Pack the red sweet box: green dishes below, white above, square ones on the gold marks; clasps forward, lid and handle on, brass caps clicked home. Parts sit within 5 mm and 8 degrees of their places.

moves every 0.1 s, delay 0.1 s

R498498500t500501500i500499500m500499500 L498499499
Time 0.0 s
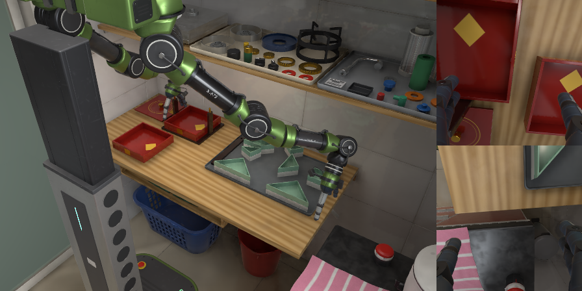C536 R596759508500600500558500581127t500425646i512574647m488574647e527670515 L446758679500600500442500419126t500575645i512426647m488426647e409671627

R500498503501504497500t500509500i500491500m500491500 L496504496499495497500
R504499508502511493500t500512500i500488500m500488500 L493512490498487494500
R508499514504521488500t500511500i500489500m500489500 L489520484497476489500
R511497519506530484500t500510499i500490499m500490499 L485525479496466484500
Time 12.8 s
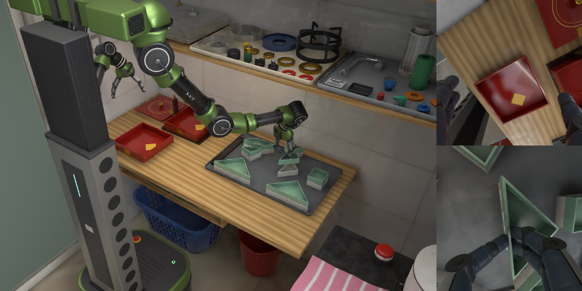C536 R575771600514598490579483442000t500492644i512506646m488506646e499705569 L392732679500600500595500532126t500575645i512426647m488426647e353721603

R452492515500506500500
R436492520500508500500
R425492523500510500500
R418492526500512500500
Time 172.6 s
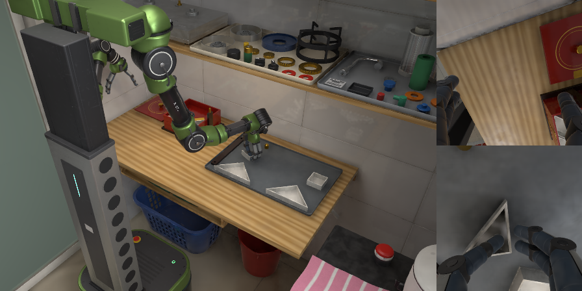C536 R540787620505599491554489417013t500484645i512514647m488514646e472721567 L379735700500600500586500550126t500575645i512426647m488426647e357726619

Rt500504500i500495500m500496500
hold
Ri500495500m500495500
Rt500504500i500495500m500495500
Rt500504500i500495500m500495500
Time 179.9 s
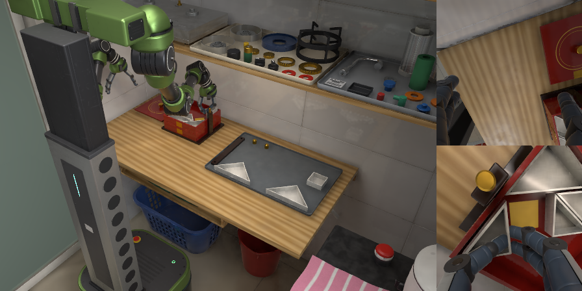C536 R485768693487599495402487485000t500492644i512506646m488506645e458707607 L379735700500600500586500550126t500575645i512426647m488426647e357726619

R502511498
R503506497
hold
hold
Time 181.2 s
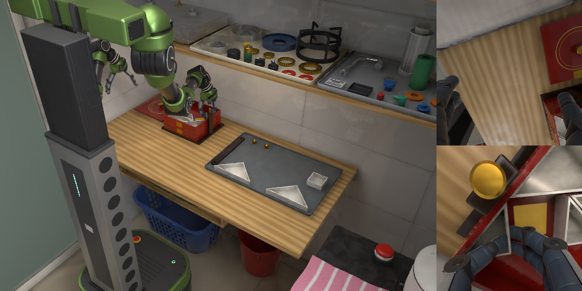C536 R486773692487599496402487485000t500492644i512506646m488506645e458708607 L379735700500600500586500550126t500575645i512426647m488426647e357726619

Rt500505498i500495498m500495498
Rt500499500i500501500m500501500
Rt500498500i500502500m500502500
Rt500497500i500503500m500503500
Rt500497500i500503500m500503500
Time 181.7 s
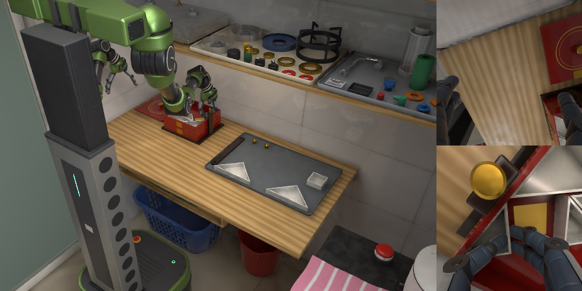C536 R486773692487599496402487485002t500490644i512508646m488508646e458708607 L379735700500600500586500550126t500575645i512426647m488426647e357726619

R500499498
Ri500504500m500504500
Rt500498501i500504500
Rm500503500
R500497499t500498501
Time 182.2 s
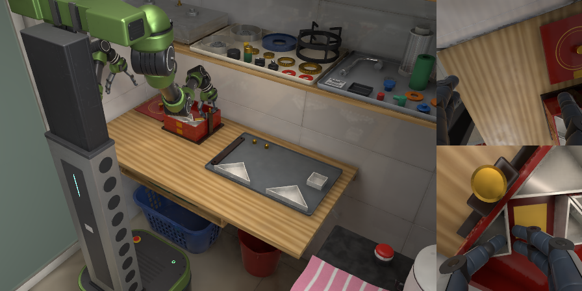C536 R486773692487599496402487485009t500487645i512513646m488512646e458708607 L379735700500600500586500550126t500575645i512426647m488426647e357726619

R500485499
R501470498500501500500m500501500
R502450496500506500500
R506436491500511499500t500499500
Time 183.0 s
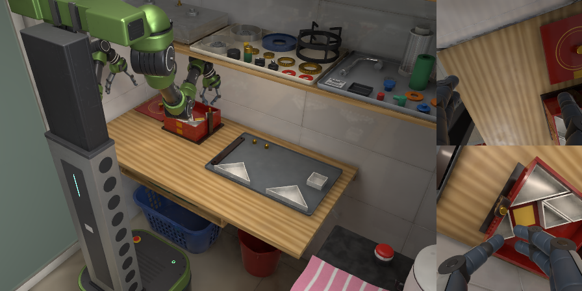C536 R491749684488599499401488502013t500484645i512514647m488514646e459710604 L379735700500600500586500550126t500575645i512426647m488426647e357726619

R550493425499524498500
R551499423499525498500
R551504423499526498500
R551507424499527498500
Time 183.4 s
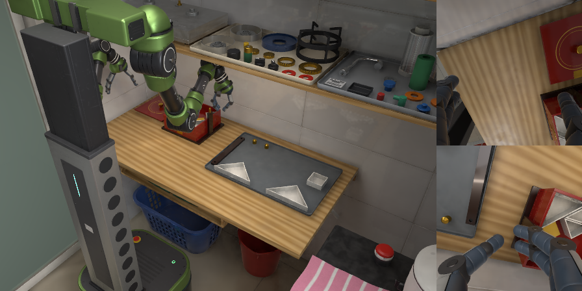C536 R506746661490599502404490527013t500484645i512514646m488514646e462716591 L379735700500600500586500550126t500575645i512426647m488426647e357726619

R552512425499527497500
R552516426498528497500
R552521427498528497500
R552523428498528498500
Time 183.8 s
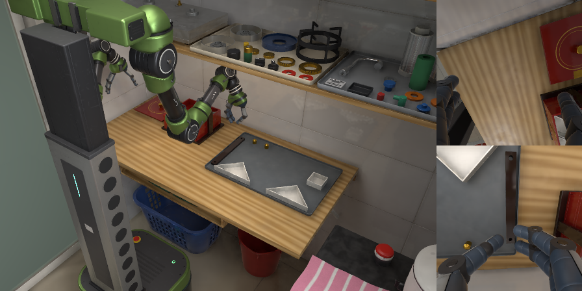C536 R522750637493600504416492554013t500484645i512514646m488514646e464721579 L379735700500600500586500550126t500575645i512426647m488426647e357726619

R552525429498528498500
R552525429498527498500
R552525429498527497500
R551525429498526497500
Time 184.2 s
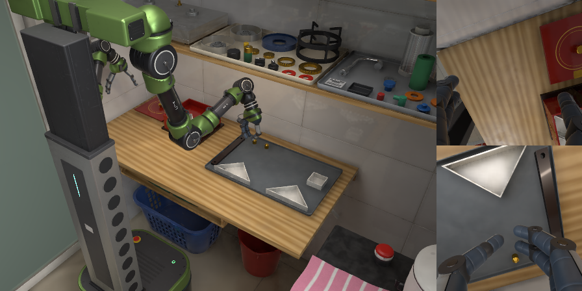C536 R539758615496600504436494577013t500484645i512514646m488514646e467722571 L379735700500600500586500550126t500575645i512426647m488426647e357726619

R551525429498526498500
R551525430498525498500
R551525431498523498500
R550524432498522498500
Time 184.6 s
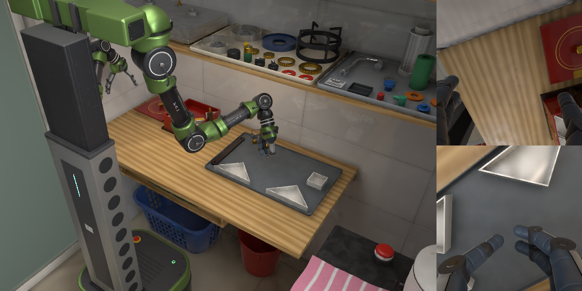C536 R554766592498600503460497592013t500484645i512514646m488514646e472722567 L379735700500600500586500550126t500575645i512426647m488426647e357726619

R546522437498519498500
R541519444498516499500
R533515453498512499500
R524511462498509499500
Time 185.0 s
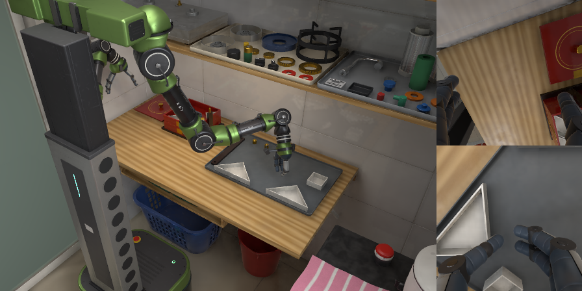C536 R568773572499600501480499598013t500484645i512514646m488514646e481719564 L380735700500600500586500550126t500575645i512426647m488426647e357726619

R514506475
hold
hold
hold
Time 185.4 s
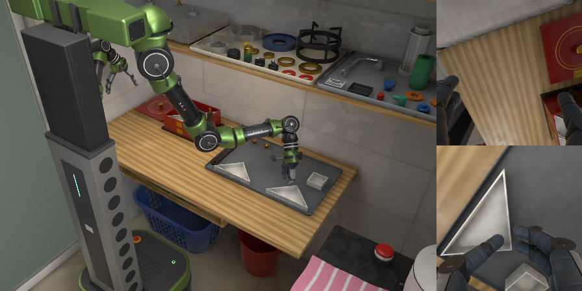C536 R573776565500600500485500599013t500484645i512514646m488514646e487717562 L380735700500600500586500550126t500575645i512426647m488426647e357726619

hold
hold
hold
R499499500
R499499501
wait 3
R499512500
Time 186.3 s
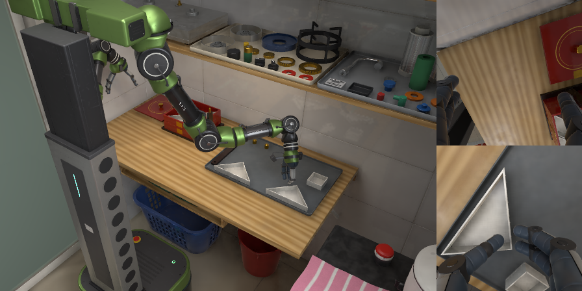C536 R573776565500600500486500599013t500484645i512514646m488514646e487717562 L380735700500600500586500550126t500575645i512426647m488426647e357726619

R498524499
R498532499
R499531500
R499522500
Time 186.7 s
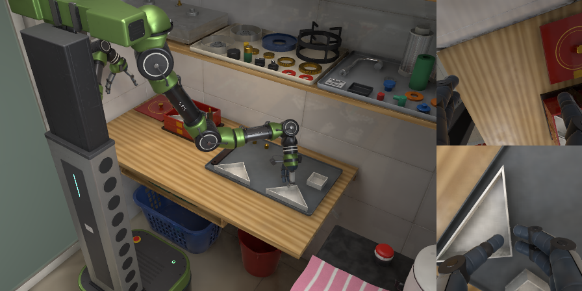C536 R573782565500600500486500599013t500484645i512514646m488514646e487716562 L379735700500600500586500550126t500575645i512426647m488426647e357726619

hold
hold
hold
hold
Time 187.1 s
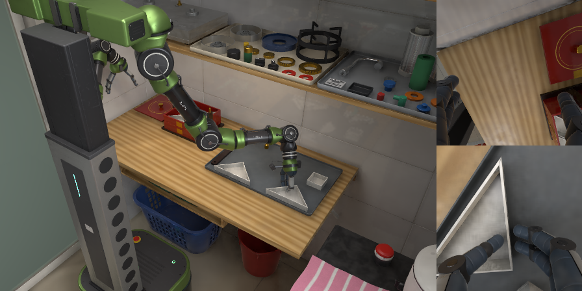C536 R573787565500600500486500599013t500484645i512514646m488514646e488716562 L380735700500600500586500550126t500575645i512426647m488426647e357726619

hold
Rt500504500i500495500m500496500
hold
Rt500504500i500495500
Rt500504500i500495500m500496500
Rt500504500i500495500m500496500
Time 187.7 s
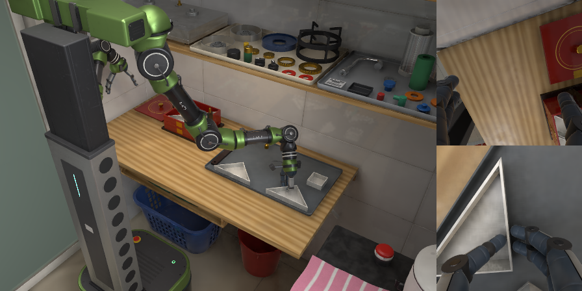C536 R573787565500600500486500599006t500488645i512510647m488511646e488716562 L380735700500600500586500550126t500575645i512426647m488426647e357726619

Rt500504500i500495500
Rt500499500i500500499m500496500
Rt500501499i500498499m500499500
Rt500511495i500491496m500493497
Rt500521489i500484492m500487493
Rt500526485i500479489m500482490
Rt500524486
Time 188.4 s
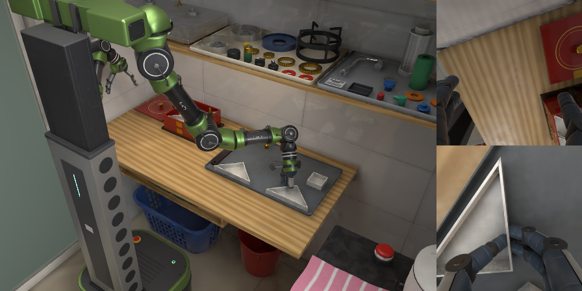C536 R573787565500600500486500599000t500492645i512506646m488507646e488716562 L380735700500600500586500550126t500575645i512426647m488426647e357726619

Ri500480490
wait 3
R499493499
R499484499
R499475499
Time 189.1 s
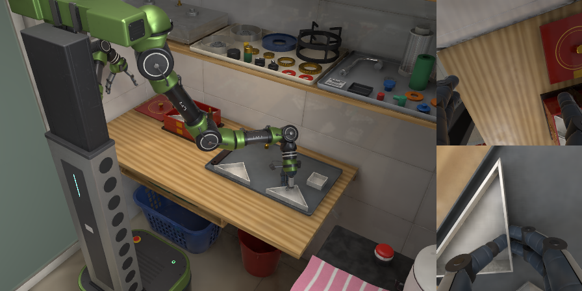C536 R573787565500600500486500599000t500492644i512506646m488506646e488716562 L380735700500600500586500550126t500575645i512426647m488426647e357726619

R499469500
R499471500
R499480500
hold
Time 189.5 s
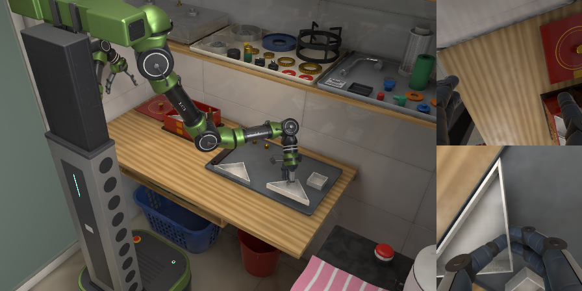C536 R573778565500600500486500599000t500492644i512506646m488506646e487717562 L380735700500600500586500550126t500575645i512426647m488426647e357726619

hold
hold
hold
R487496505500502500500
R472493513500505500500
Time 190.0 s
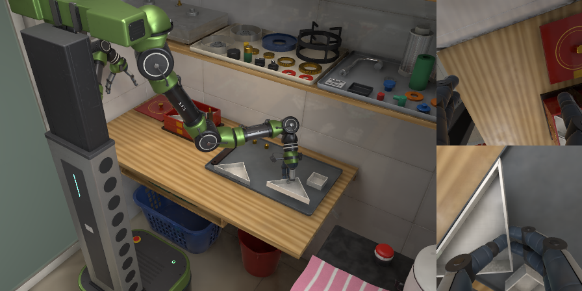C536 R573777565500600500486500599000t500492644i512506646m488506646e487717562 L380735700500600500586500550126t500575645i512426647m488426647e357726619

R454490523500509499500
R442487532501511498500
R439484545504510492500
R443482557507508485500
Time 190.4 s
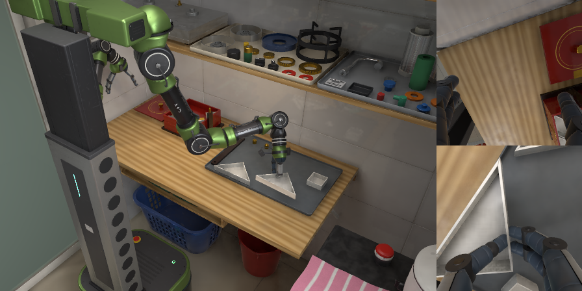C536 R562774571501600500493500600000t500492644i512506646m488506646e478720562 L380735700500600500586500550126t500575645i512426647m488426647e357726619

R450481568512506481500
R455481574517506480500
R457482576522508482500
R457484576525510485500
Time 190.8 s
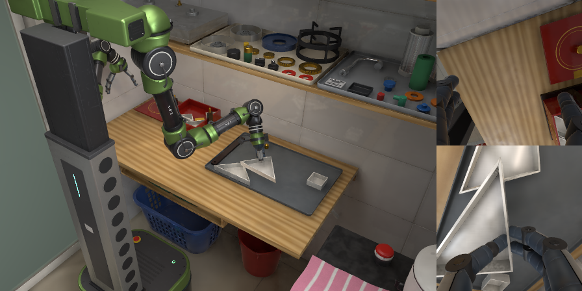C536 R545768595523597511501488599000t500492644i512506646m488506646e462724561 L379735700500600500586500550126t500575645i512426647m488426647e357726619

R455485575528513490500
R453485574530515495500
R449485571531518501500
R445485568532520507500
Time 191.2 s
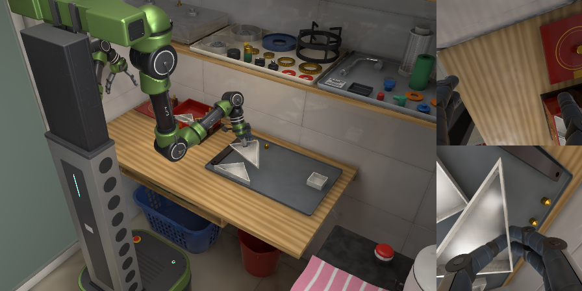C536 R533763619538586534511460591000t500492644i512506646m488506646e453726558 L379735700500600500586500550126t500575645i512426647m488426647e357726619

R440485564531523513500
R435486559529525519500
R429487553525526525500
R425487548521526529500
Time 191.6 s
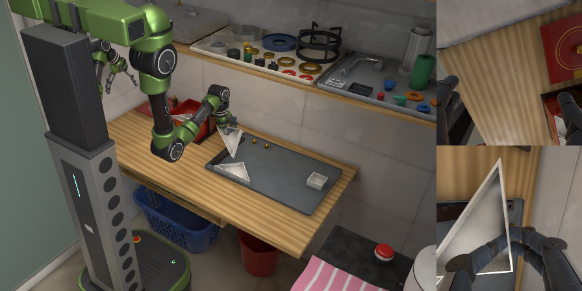C536 R515759640539577551538436567000t500492644i512506646m488506646e450726557 L379735700500600500586500550126t500575645i512426647m488426647e357726619

R422487542515525532500
R419487537510524535500
R417486532504522536500
R416485530499520536500
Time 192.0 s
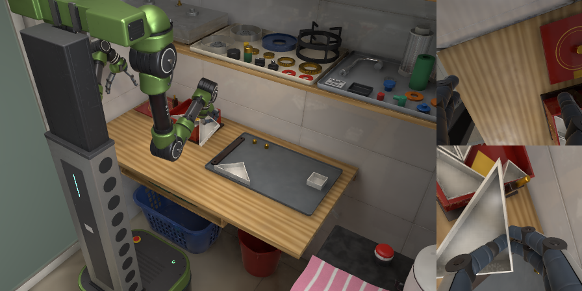C536 R490755655529579554573445541000t500492644i512506646m488506646e449726557 L379735700500600500586500550126t500575645i512426647m488426647e357726619

R417483531493517534500
R423480536488516532500t500522487m500482490
R442478549485516527500
R465476563482516521500
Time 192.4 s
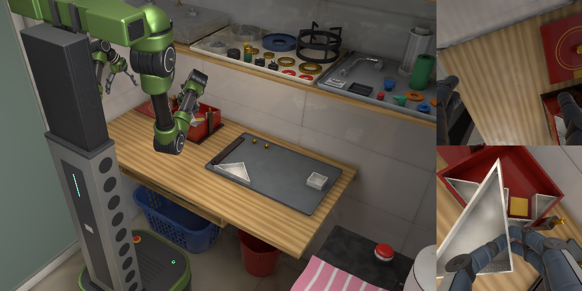C536 R465750665509589545594477526000t500492644i512506646m488506646e451725565 L379735700500600500586500550126t500575645i512426647m488426647e357726619

R491477575481515514500
R508480580480512509500
R516485574480509504500
R515489563480505502500
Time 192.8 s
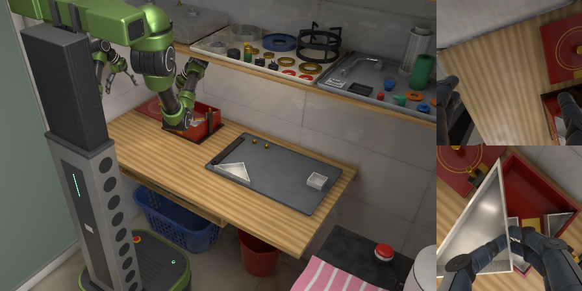C536 R462745688500597525599497513000t500492644i512506646m488506645e457716592 L379735700500600500586500550126t500575645i512426647m488426647e357726619

R510492545482501501500
R505494528484498500500
R502495513490497500500
hold
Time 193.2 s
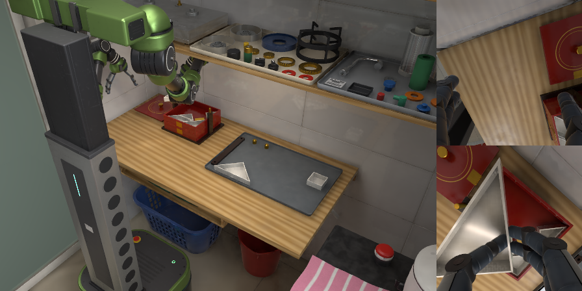C536 R466743702499600505599501512000t500492644i512506646m488506645e463699617 L379735700500600500586500550126t500575645i512426647m488426647e357726619

hold
hold
hold
R500499499
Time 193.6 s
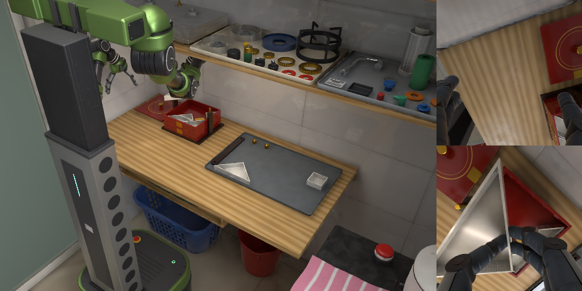C536 R466743703499600502599501514000t500492644i512506646m488506645e463695620 L379735700500600500586500550126t500575645i512426647m488426647e357726619

hold
R500499499
R500501499 L500501499
R500507499e501506502 L500507499e500508501
R500516499e501515502 L500517498e500517501
R500526498e501523501 L500526498e500525500
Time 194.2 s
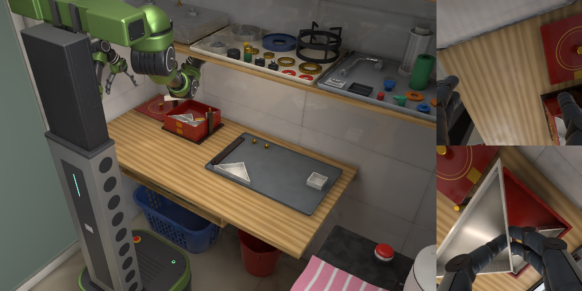C536 R466744703499600502599501514000t500492644i512506646m488506645e463695621 L379736700500600500586500550126t500575645i512426647m488426647e357726619

R500532498e501526501 L500533499e500528498
R501532498e501527501 L501532499e500528498
R500530498e501526501 L500530499e500528499
R500526498e501526502 L500526498e500528501
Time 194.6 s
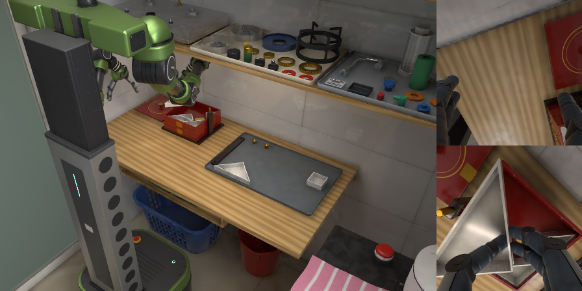C536 R466754703499600502599501514000t500492644i512506646m488506645e463703621 L379746700500600500586500550126t500575645i512426647m488426647e357734618

R500522498e501526502 L500523498e500528504
R500515499e501521502 L500515498e500524506
hold
hold
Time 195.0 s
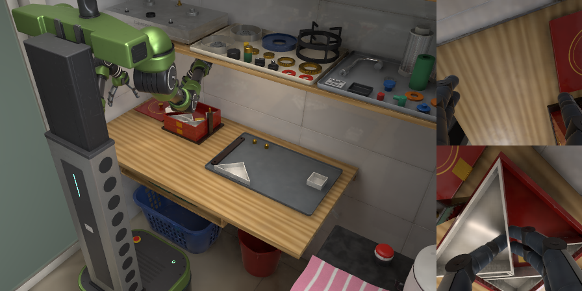C536 R466761703499600502599501514000t500492644i512506646m488506645e463712620 L379753700500600500587500550126t500575645i512426647m488426647e357743618

hold
R500499498
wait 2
R501500503502502500500
R501502507503503500500
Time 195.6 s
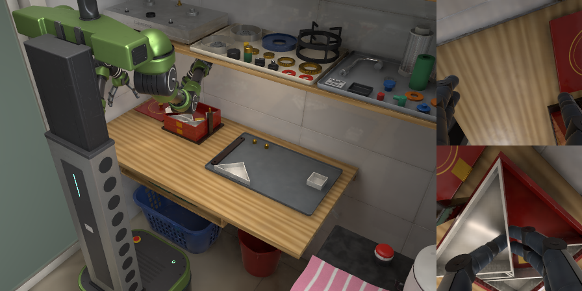C536 R466761703499600502599501514000t500492644i512506646m488506645e463713621 L379754700500600500586500550126t500575645i512426647m488426647e357745619

R501504505501501501500
R501505499499499501500
R501508496
R500510496499499501500
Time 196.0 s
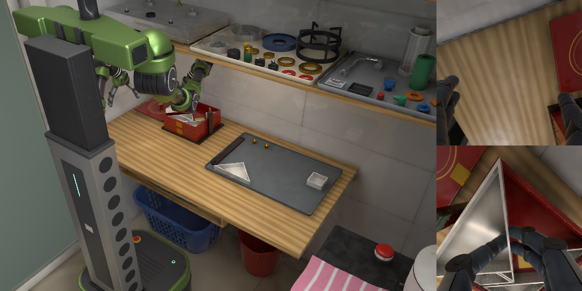C536 R466763705498600503599501513000t500492644i512506646m488506645e464712621 L379754700500600500586500550126t500575645i512426647m488426647e357745619

R498510499
R497507501
R497506501
R498506500
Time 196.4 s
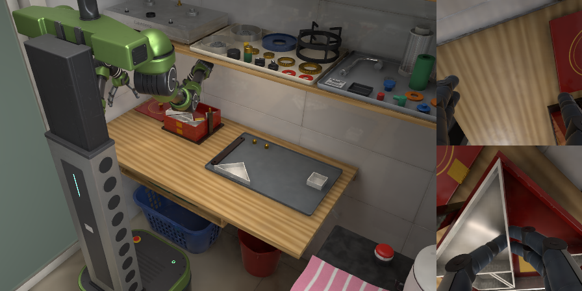C536 R465766705498600502599502513000t500492644i512506646m488506645e464712622 L379754700500600500586500550126t500575645i512426647m488426647e357745619

R499510499
R500514499
R500515498
R500514498500500500500
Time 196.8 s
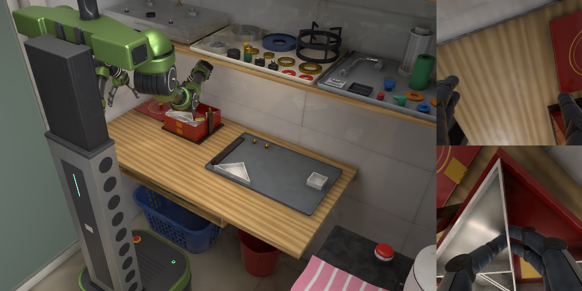C536 R465770705498600502599502513000t500492644i512506646m488506645e463712622 L379754700500600500586500550126t500575645i512426647m488426647e357745619

R500509498
R499505497
hold
hold
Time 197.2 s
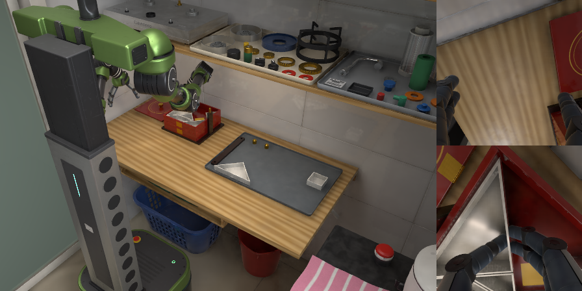C536 R465773705498600502599502513000t500492644i512506646m488506645e463711622 L379754700500600500586500550126t500575645i512426647m488426647e357745619

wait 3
R501500498
R501500497t500522488m500481490
hold
hold
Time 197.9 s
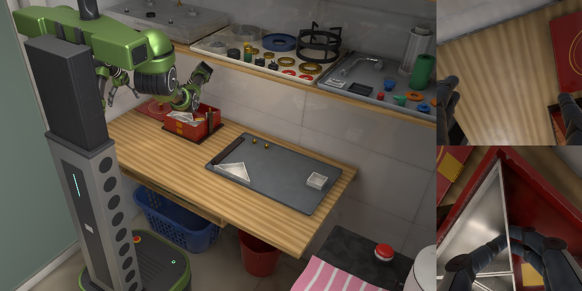C536 R465773705498600502599502513000t500492644i512506646m488506645e463712622 L379754700500600500586500550126t500575645i512426647m488426647e357745619

hold
Rt500517491i500485493m500486492
Rt500506498i500495498m500495498
Rt500499500i500501500m500501500
Rt500498500i500502500m500502500
Rt500497500i500503500m500503500
Rt500496500i500504500m500504500
Rt500493500i500508500m500506501
